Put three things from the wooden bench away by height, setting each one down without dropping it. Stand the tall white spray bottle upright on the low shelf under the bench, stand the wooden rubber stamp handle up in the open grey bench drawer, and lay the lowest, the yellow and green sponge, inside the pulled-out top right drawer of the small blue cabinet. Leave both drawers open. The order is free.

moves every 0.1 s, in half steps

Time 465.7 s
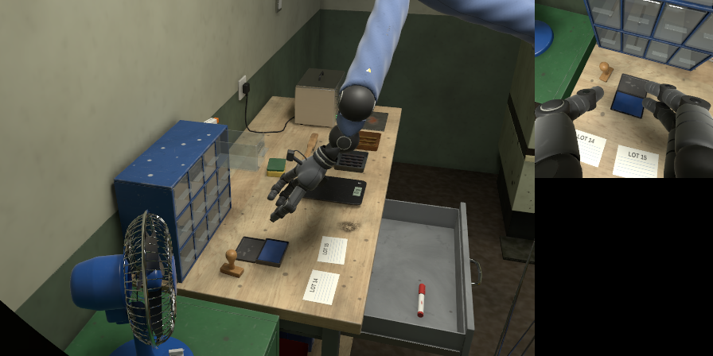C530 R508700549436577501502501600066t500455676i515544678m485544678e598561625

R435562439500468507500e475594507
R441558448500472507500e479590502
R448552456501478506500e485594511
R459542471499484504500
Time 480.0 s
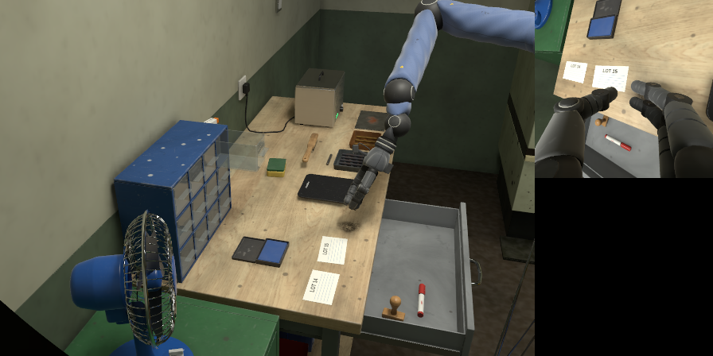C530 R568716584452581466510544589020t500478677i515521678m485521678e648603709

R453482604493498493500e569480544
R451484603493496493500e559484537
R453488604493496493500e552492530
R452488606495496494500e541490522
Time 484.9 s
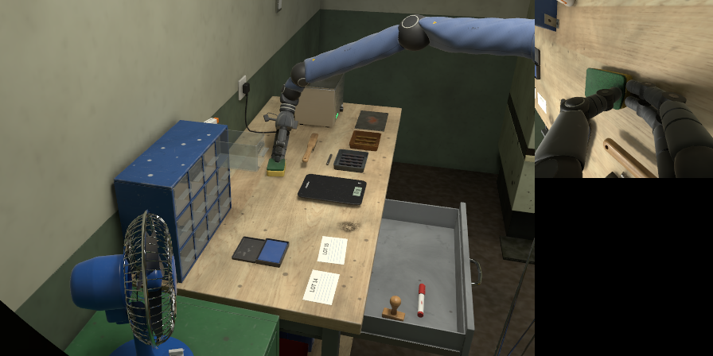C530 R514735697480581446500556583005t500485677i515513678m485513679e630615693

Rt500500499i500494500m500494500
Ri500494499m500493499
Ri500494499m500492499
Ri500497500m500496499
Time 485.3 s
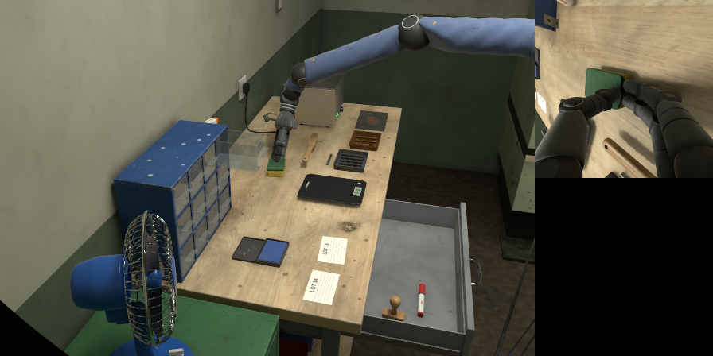C530 R514735697480581446500556583002t500483677i515508678m485508679e630615693

R503486495t500507498i500496498m500495497
R503470495t500512495i500492496m500491495
R503454492t500516494i500489495m500488495
R501442488
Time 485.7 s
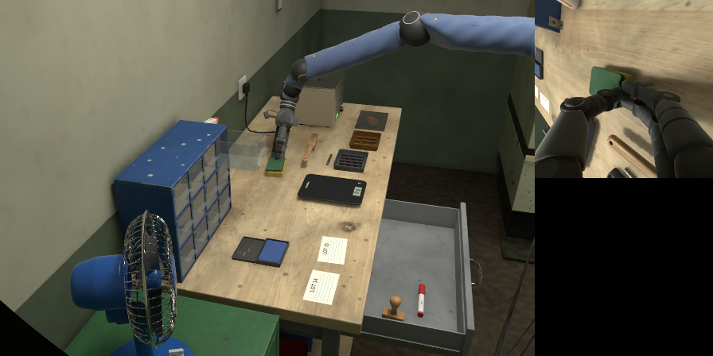C530 R514732697480582446500555583000t500487676i515505677m485506678e632611695

R500440483t500512495m500490496
R497444480t500512495
R498458482i500491496
R499470484
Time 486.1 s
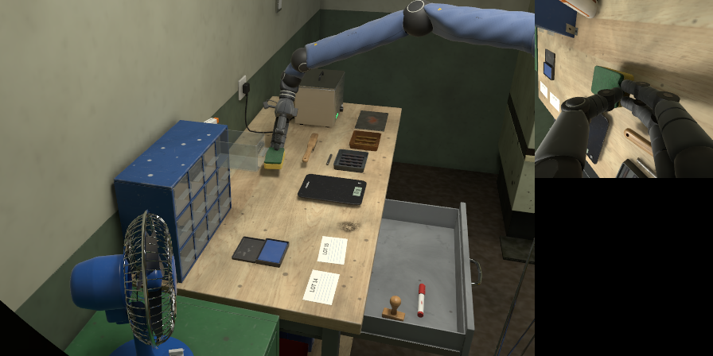C530 R513721694480582446500555583000t500487676i515505677m485505678e634603697

R501486488
Rm500489495
R502494497
hold
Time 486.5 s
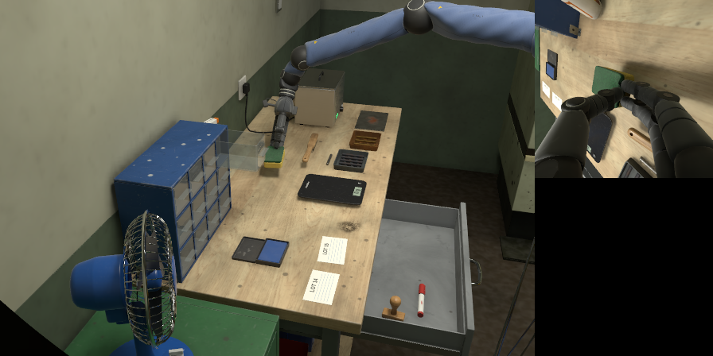C530 R513719693480582446500555583000t500487676i515505677m485505678e634602698

R503492495
R502476484504506498500
R503454472506514495500
R504428456509522491500
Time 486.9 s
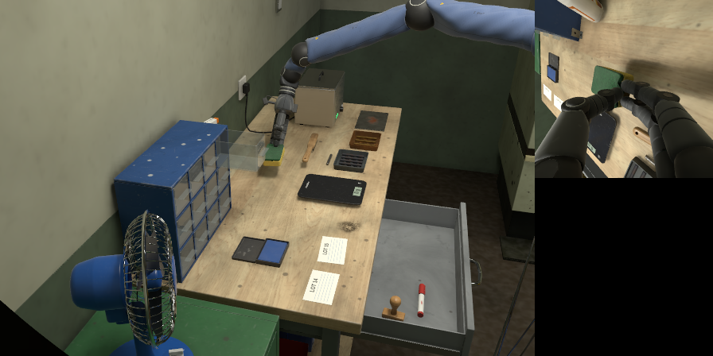C530 R513715690479583449505554584000t500487676i515505677m485505678e636598700

R507414446511526488500e519452511
R502404438512530487500e514450508
R502402435513532485500
R500404434512532487500
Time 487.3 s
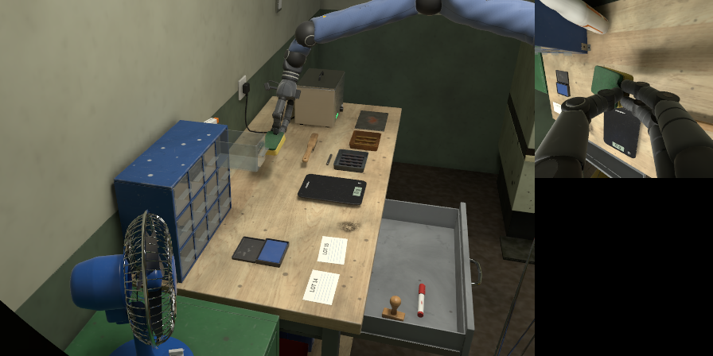C530 R513699681476588459524546585000t500487676i515504677m485505678e642586704

R499406433512532487500
R499410433510534485500
R497412432509534487500
R497414432508534486500
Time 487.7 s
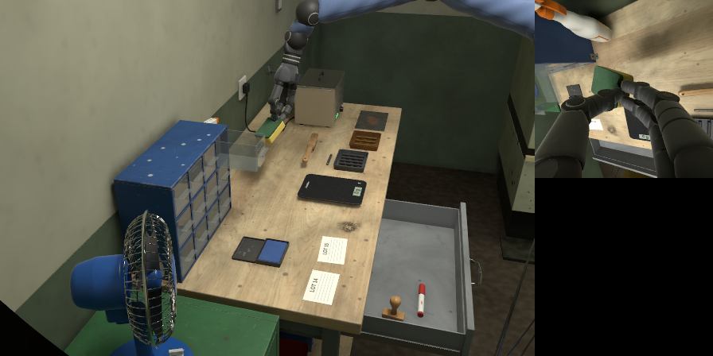C530 R512680668476593472549536579000t500487676i515504677m485505678e642574701

R497416432508534486500
R493420431506534487500
R491424430508536489500
R489428429507536490500
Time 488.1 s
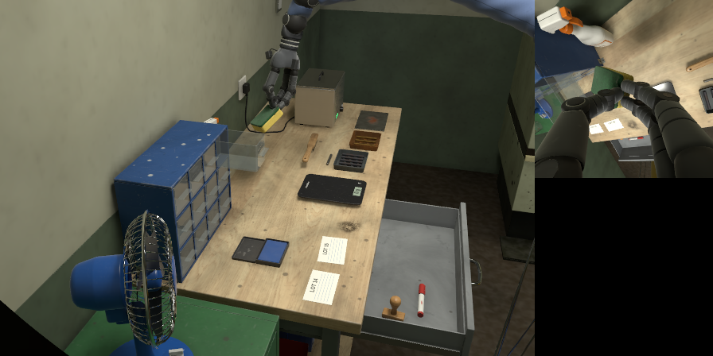C530 R511662653479596484572527564000t500487676i515504677m485505678e635565692

R489432429505536489500
R489438429504536491500e454456430
R486442426504536491500e456442420
R483446427503536492500e459444417
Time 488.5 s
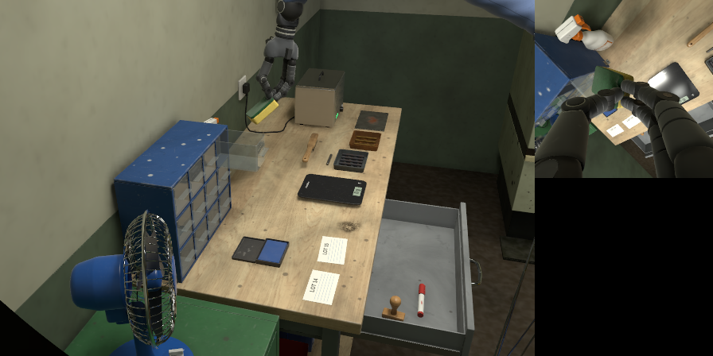C530 R508649639481598492588520543000t500487676i515504677m485505678e628554679

R482454428503538495500e460450415
R481462427502538497500e459466419
R477468425504538498500e460472418
R475482428503536500500e460478418
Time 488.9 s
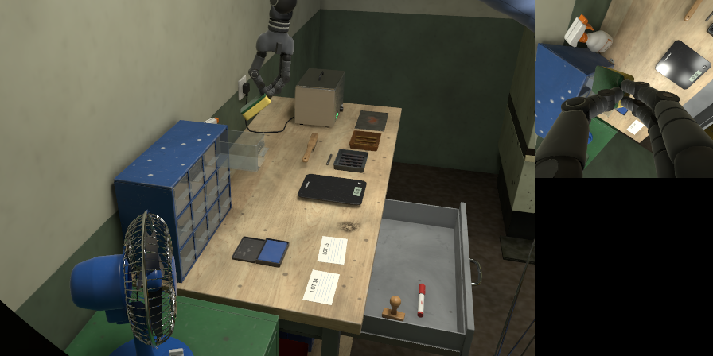C530 R504642627483599498596517521000t500487676i515504677m485505678e621545663

R470488425503538502500e458490418
R471496427505536503500e456508424
R471502430505536503500e458506418
R475508438503530502500e463500417
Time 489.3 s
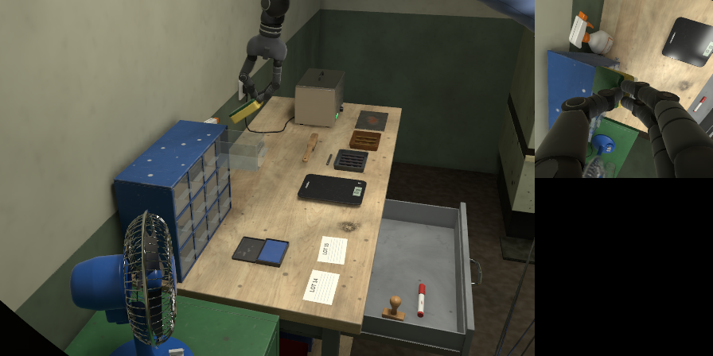C530 R496641611482598506598518492000t500487676i515504677m485505678e613543647

R479510446503526502500e468506428
R487516464503518502500e474518454
R492520477503510502500
R498514489502504501500
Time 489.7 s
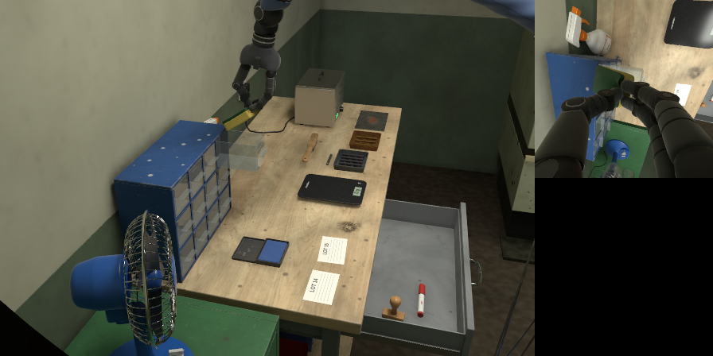C530 R493644604483598510596519480000t500487676i515504677m485505678e608544637

hold
hold
hold
hold
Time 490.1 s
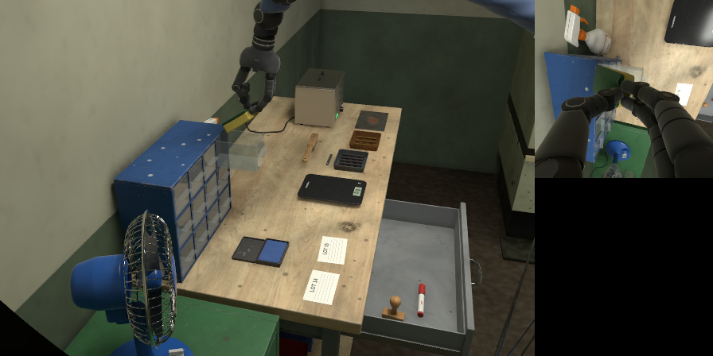C530 R493645603482598511596520479000t500487676i515504677m485505678e608544636

R498512489
R494526484
R494538481
R496538488
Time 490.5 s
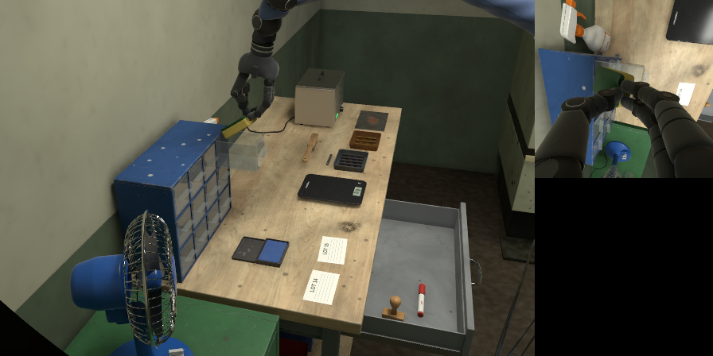C530 R491650601482598511596520479000t500487676i515504677m485505678e606547635

R500540493500500500500
R500538497
R496538499
R491538499
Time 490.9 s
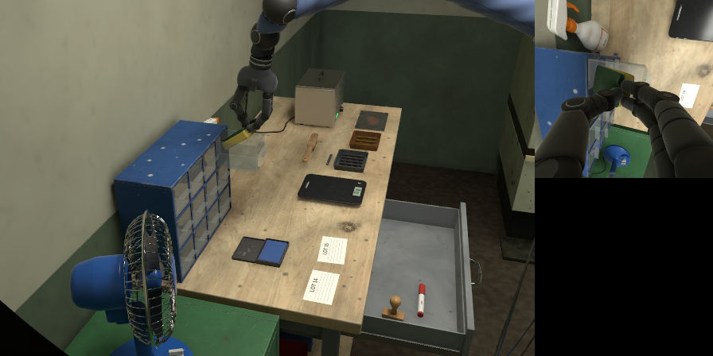C530 R491659600483598511596519479000t500487676i515504677m485505678e604552635

R488538499
R487538501
R489538502
R489534502
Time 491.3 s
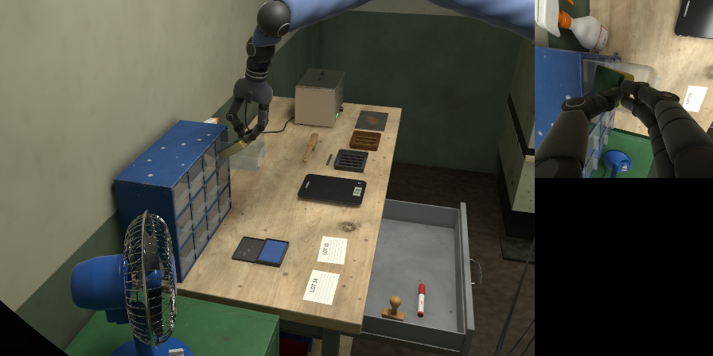C530 R487667601483598511596519479000t500487676i515504677m485505678e601558634

R490530500
R492524501
R496512499
hold
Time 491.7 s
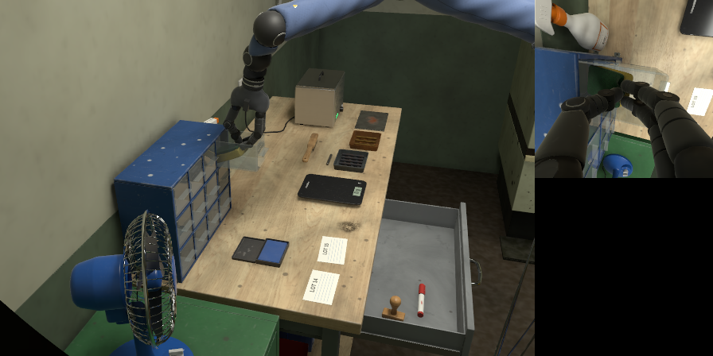C530 R485673602483598511596519479000t500487676i515504677m485505678e600562633

hold
hold
R498498499m500490495
R493498500t500507497i500498498m500496497
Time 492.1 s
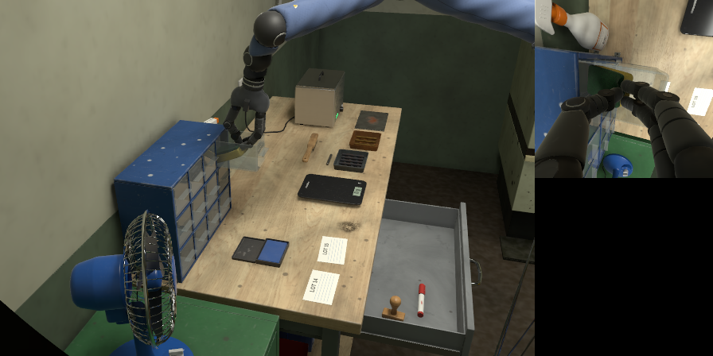C530 R485673602482598511596519479000t500488676i515504677m485505678e600562633

R490498500t500498499i500508500m500507499
R493498500t500491501i500515501m500514500
R498494499t500490501i500515501m500514500
R503486495t500492501i500512501
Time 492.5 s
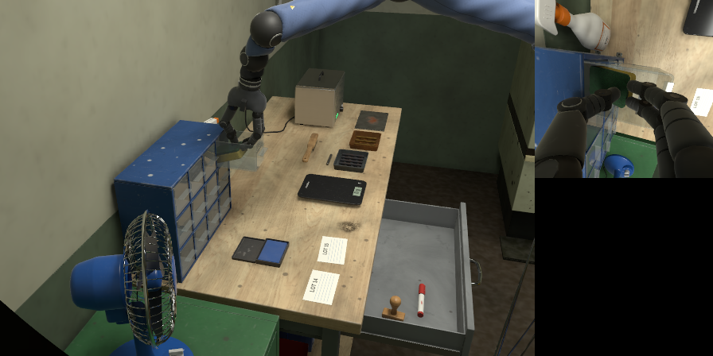C530 R483673602483598511596519479013t500481676i515517678m485516678e599563631

R506472495t500497500i500505500
R510462493i500501500e500482486
R510454493i500499500m500500501
R509452491m500499500
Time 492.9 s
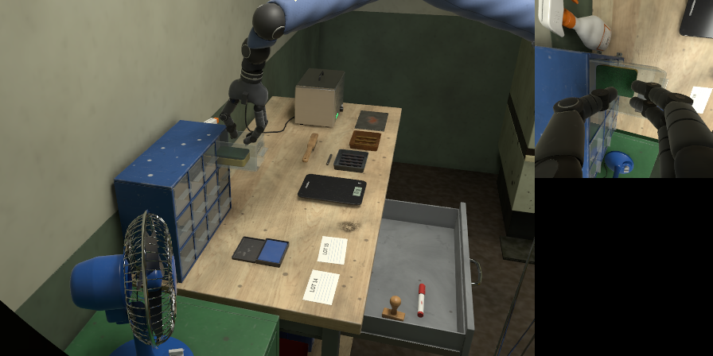C530 R484668602483598511596519479021t500478676i515522678m485521678e600558631

R507462493m500499500
R506474495
R505488496
hold
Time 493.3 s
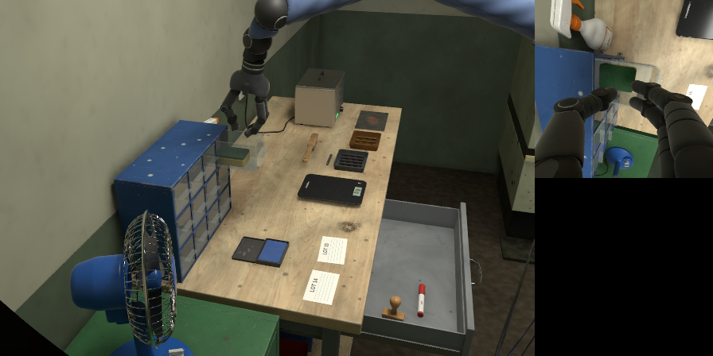C530 R485661601482598511596520479020t500478676i515521678m485521678e602555631

hold
R504470498502496501500t500496500i500504500m500504500
R507442500505490503500t500487500i500513500m500513500
R509426509510480510500t500479500i500520500m500521500
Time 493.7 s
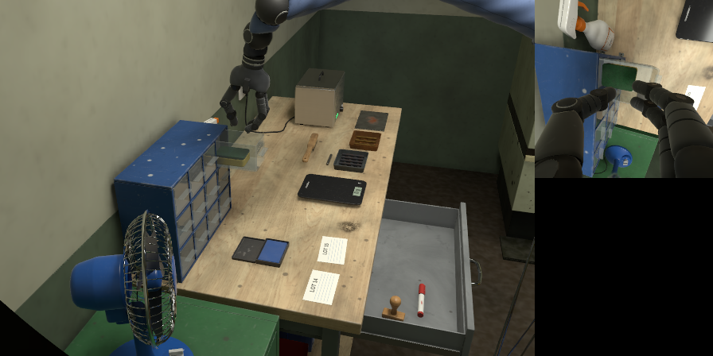C530 R486656601481598512596521482029t500473676i515525678m485525678e603551632

R506428516512472514500t500479500i500522500m500522500
R501434523513468516500t500486500
R498442523513468516500
R497448525513466516500
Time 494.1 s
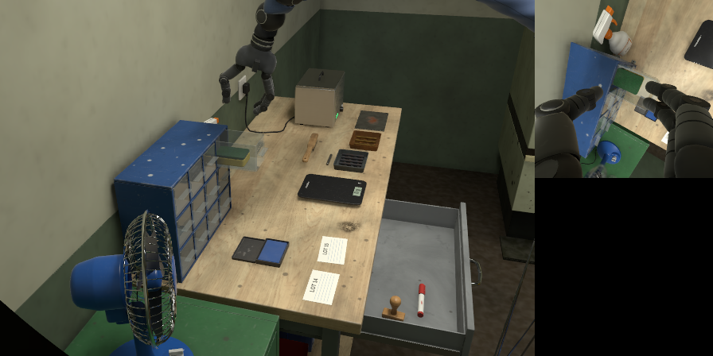C530 R486644605470594515595530502069t500454677i515545678m485545678e611540639

R497454522513466516500i500501500
R497460525513466516500e534472542
R499464526513466516500
R499470529512466514500
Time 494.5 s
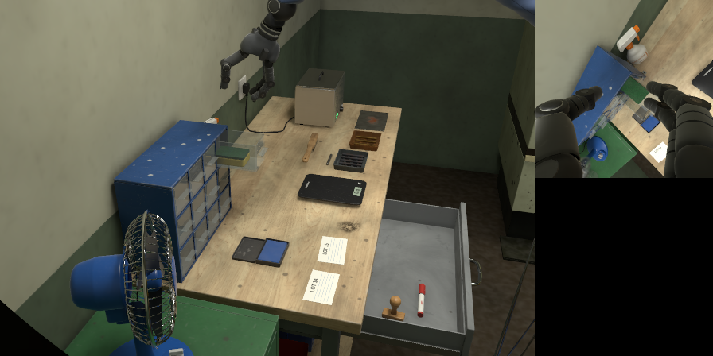C530 R484635611456589514588539528072t500452677i515546678m485546678e619533648

R499476529512466514500
R498484530511466513500
R497488532511464513500
R496492529511464513500
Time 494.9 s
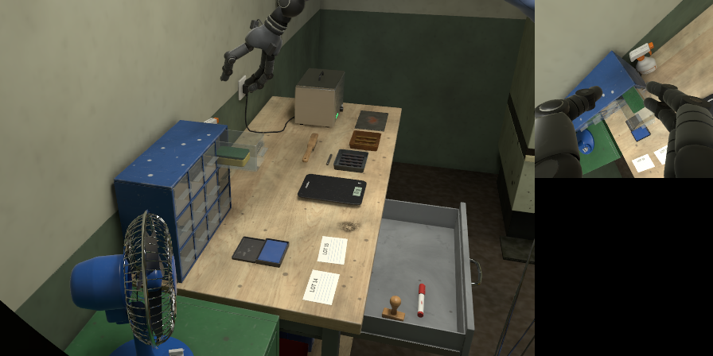C530 R483631619444583508572543555072t500452677i515546678m485546678e626531658

R498498530511464513500e525522562
R500504532512466511500e522540569
R497508535512466511500
R496512534512464511500
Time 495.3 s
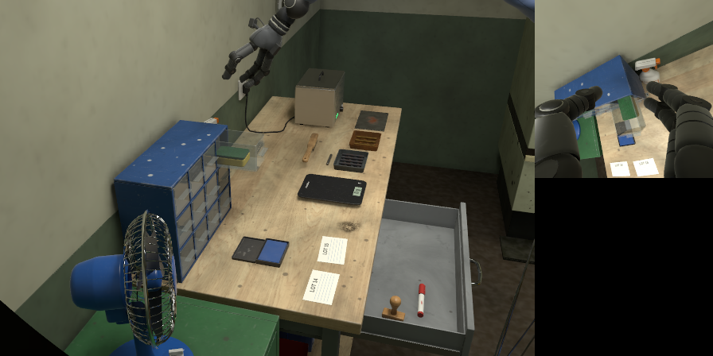C530 R482632626437578500552542574072t500452677i515546678m485546678e632535671

R496514534512464511500e520544558
R497522535512464511500e517562566
R496526537510464510500
R496528537510464510500
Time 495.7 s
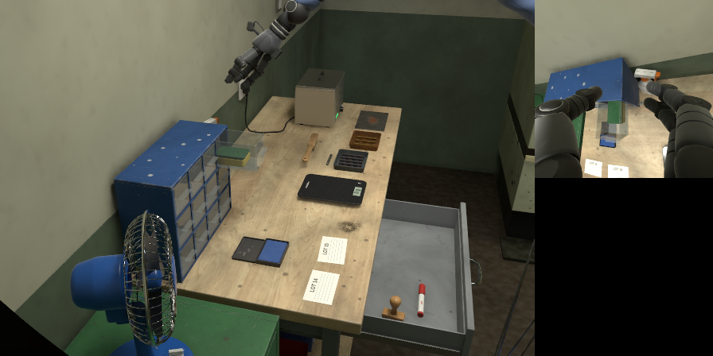C530 R481636632433574491531538587072t500452677i515546678m485546678e636543682

R496530534512464511500e514554546
R497536535512464511500e510568549
R496542537512464511500e507566542
R496544537510464510500e502552528
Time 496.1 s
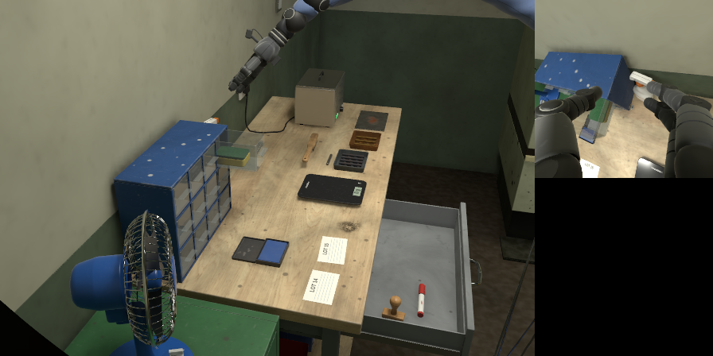C530 R480645641432570478501530595072t500452677i515546678m485546678e639553691

R495546538513464509500
R496550537513464509500
R496552537512464511500
R498556538510464510500
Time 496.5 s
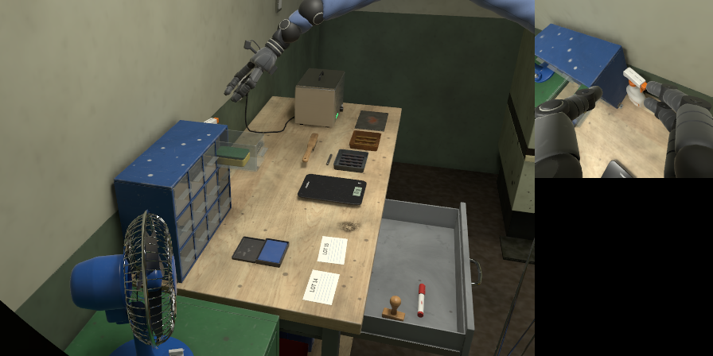C530 R478655649435569467474521594072t500452677i515546678m485546678e639561694

R497558539510466510500
R495562538513464509500
R494562535513466509500
R491564530512466511500
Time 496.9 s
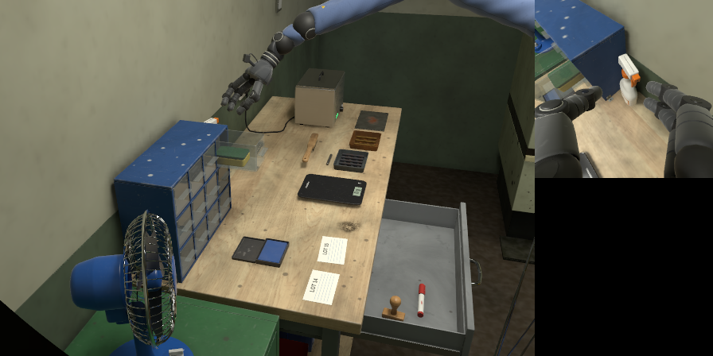C530 R477669657441568457450511586072t500452677i515546678m485546678e636569694

R487566528512466511500
R481564513510470510500e448566466
R474554501507478507500e447562460
R473536486504488505500
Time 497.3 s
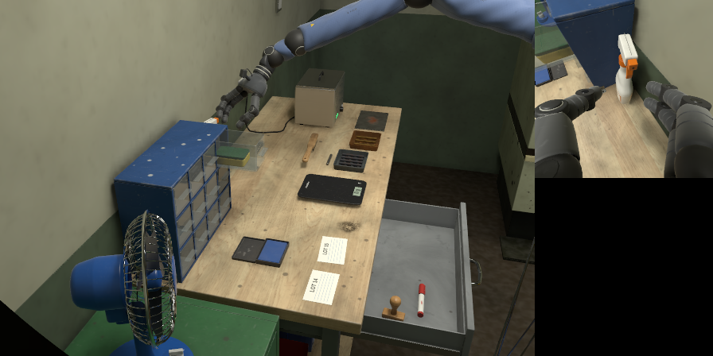C530 R473682661447568449432502573072t500452677i515546678m485546678e627580688

R480518480
R490506483
hold
hold
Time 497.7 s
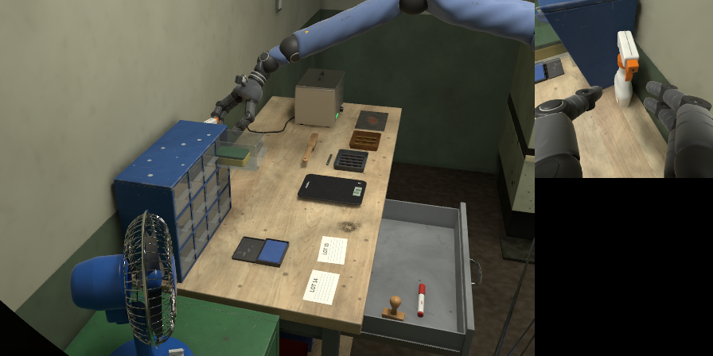C530 R470685658447567449431500572072t500452677i515546678m485546678e624583686

hold
hold
hold
R501496496
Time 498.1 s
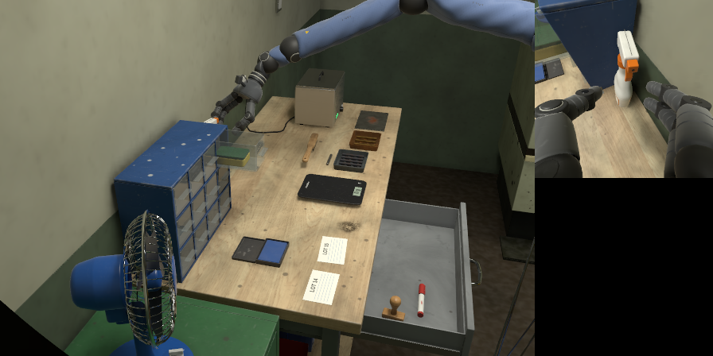C530 R470685658447567449431500572072t500452677i515546678m485546678e624583686

R501494496
hold
hold
hold
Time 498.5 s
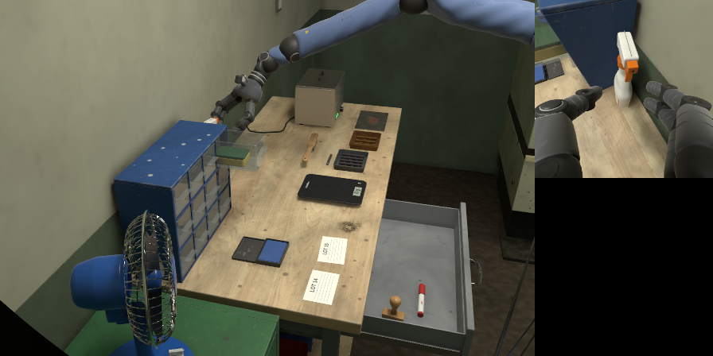C530 R470685658447567449431500572072t500452677i515546678m485546678e624583686

R490504486500498500500t500505500i500495500m500495500
R479512475
R471518465t500505500i500495500m500495500
R470516466t500505500i500495500m500495500
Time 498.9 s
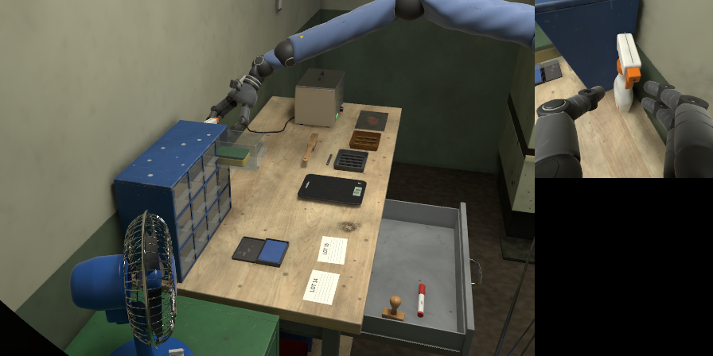C530 R465688654447567448430501572062t500457677i515542678m485542678e620587681

R470514466500500503500t500505500i500495500m500495500
R472516467t500505500i500495500m500495500
R471516465t500505500i500495500m500495500
R472514467t500505500i500494500m500495500
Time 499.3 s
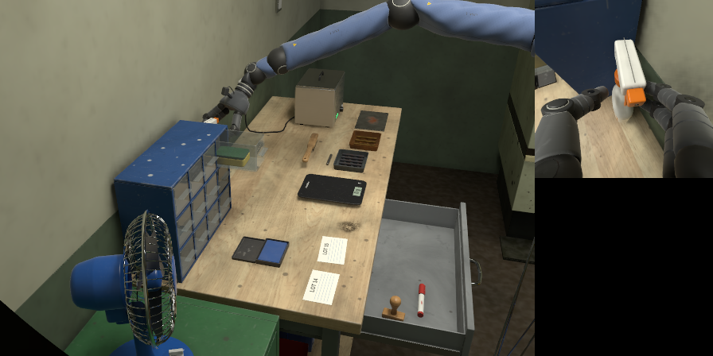C530 R458692647447567448430500571050t500463677i515536678m485536678e614593675

R476512471t500505500i500494500m500495500
R483506478t500505500i500494500m500495500
R493502485t500505500i500494500m500495500
Rt500505500i500494500m500495500
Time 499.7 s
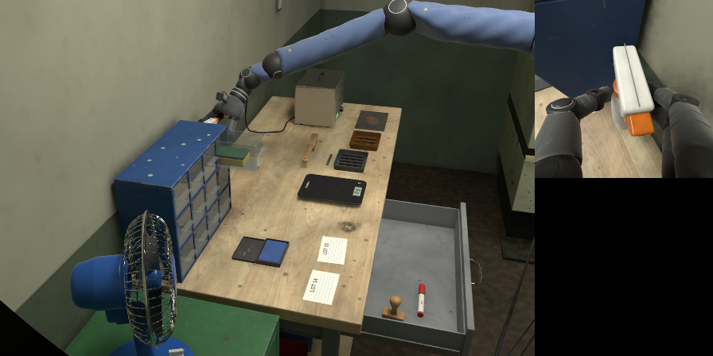C530 R455694644447567448430500571037t500470677i515529678m485530678e610597670

R503494500t500505500i500494500m500495500
Rt500505500i500494500m500495500
Rt500505500i500494500m500495500
Rt500505500i500494500m500495500
